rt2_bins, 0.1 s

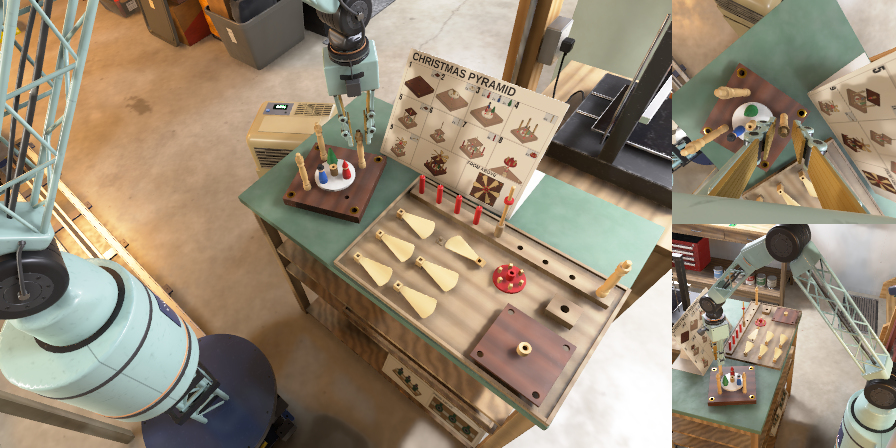R 779 -141 148, 0 0 -100, 71 -70 0, 33. Base. Camera 194 -720 903, 36 47 -81, 66 -74 -13

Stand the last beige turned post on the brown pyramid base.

0 128 128 133 128 128 128 207 128 128 128
